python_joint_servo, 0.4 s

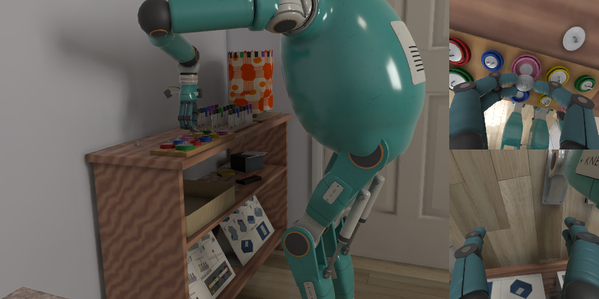R joints 12 6 -17 35 4 -23 -74, 107 -232 265, 0 1 -100, -3 100 1, 126, tips 0 -75 146, 12 74 147, -12 74 147. L joints 89 69 -83 120 -102 73 3, 417 200 773, 1 0 -100, 33 -94 0, 22, tips 0 22 130, 12 -17 130, -12 -17 130. Torso joints 418. Base. Camera -443 1325 995, 53 -82 -20, -84 -54 -3
right.servo_j([0.209, 0.098, -0.304, 0.608, 0.072, -0.409, -1.290])
right.gripper.move(0.126)
right.move_thumb(0.000, -0.075, 0.146)
right.move_index(0.012, 0.074, 0.147)
right.move_middle(-0.012, 0.074, 0.147)
left.servo_j([1.561, 1.210, -1.441, 2.100, -1.786, 1.269, 0.050])
left.gripper.move(0.022)
left.move_thumb(0.000, 0.022, 0.130)
left.move_index(0.012, -0.017, 0.130)
left.move_middle(-0.012, -0.017, 0.130)
torso.move(0.418)
base.move(0.000, 0.000, 0.000)

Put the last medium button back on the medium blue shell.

right.servo_j([0.207, 0.099, -0.304, 0.614, 0.072, -0.412, -1.290])
left.servo_j([1.548, 1.229, -1.471, 2.257, -1.852, 1.273, 0.196])
left.gripper.move(0.007)
left.move_thumb(0.000, 0.016, 0.127)
left.move_index(0.012, -0.013, 0.129)
left.move_middle(-0.012, -0.013, 0.128)
